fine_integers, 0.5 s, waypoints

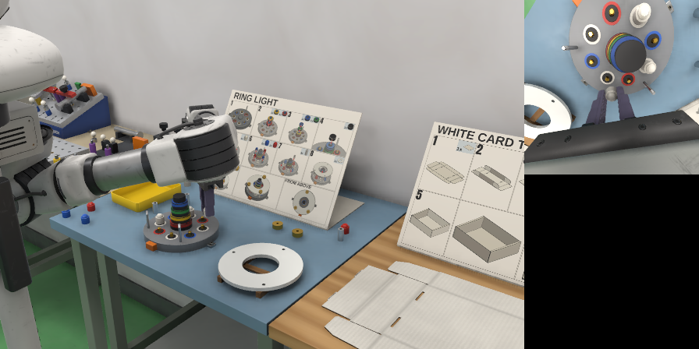R 652 -51 70, 1 0 -100, 46 89 1, 20. Base. Camera -219 -927 668, 72 58 -38, 62 -78 -2
65192,-5114,6992,7347,30475,76,1962,0,0,0

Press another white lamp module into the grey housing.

63661,-4801,5792,7403,30538,82,0,-22,-33,-3
